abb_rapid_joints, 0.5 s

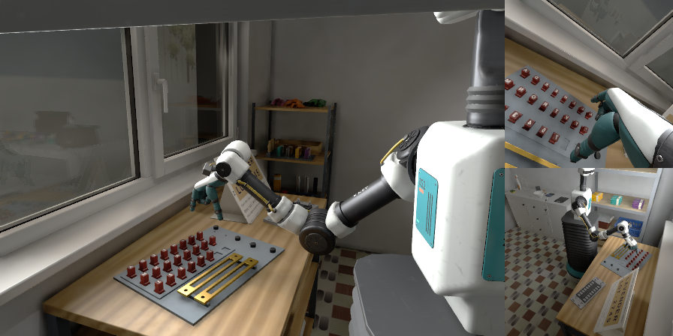R joints 40 18 95 4 -94 20, 586 -376 160, 1 1 -100, 91 -41 0, 72, tips 15 -12 123, 16 105 124, 6 43 75, -10 40 67, -21 39 60. Torso joints 287. Base. Camera 280 516 544, 17 -95 -25, -98 -18 2
MoveAbsJ [39.5,18.3,94.7,4.5,-94.4,20.4], vmax, fine, tool0;
g_MoveTo 71.7;
Set_thumb [15.1,-12.3,123.0];
Set_index [15.6,105.5,123.8];
Set_middle [6.2,43.4,74.8];
Set_ring [-10.2,40.5,66.6];
Set_little [-21.1,38.8,60.2];
Set_torso [287.2];
Set_base [0.0,0.0,0.0];

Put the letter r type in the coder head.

MoveAbsJ [39.1,17.6,94.4,3.3,-94.4,19.9], vmax, fine, tool0;
g_MoveTo 71.5;
Set_thumb [14.9,-12.0,123.1];
Set_index [15.8,105.7,124.2];
Set_middle [6.2,43.4,74.7];
Set_ring [-10.4,40.8,66.6];
Set_little [-20.8,38.8,60.0];
Set_base [0.0,-0.2,0.0];
